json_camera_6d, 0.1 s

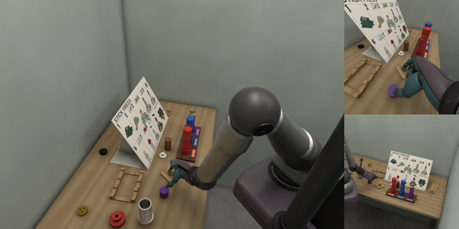R -12 258 927, -58 61 54, 12 -58 80, 42, tips 15 7 124, 15 86 126, 6 43 74, -10 40 66, -22 39 59. Base. Camera 834, 4 -81 -58
{"arm": {"position": [-0.012, 0.258, 0.927], "rotation": [-0.805, -0.531, -0.264, 0.122, -0.584, 0.803], "gripper": 0.042, "thumb": [0.015, 0.007, 0.124], "index": [0.015, 0.086, 0.126], "middle": [0.006, 0.043, 0.074], "ring": [-0.010, 0.040, 0.066], "little": [-0.022, 0.039, 0.059]}, "base": [0.000, 0.000, 0.000]}

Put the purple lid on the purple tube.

{"arm": {"position": [-0.005, 0.288, 0.911], "rotation": [-0.792, -0.543, -0.279, 0.109, -0.576, 0.810], "gripper": 0.042, "thumb": [0.015, 0.007, 0.124], "index": [0.015, 0.086, 0.126], "middle": [0.006, 0.043, 0.074], "ring": [-0.010, 0.040, 0.065], "little": [-0.022, 0.039, 0.059]}, "base": [0.000, 0.000, 0.000]}
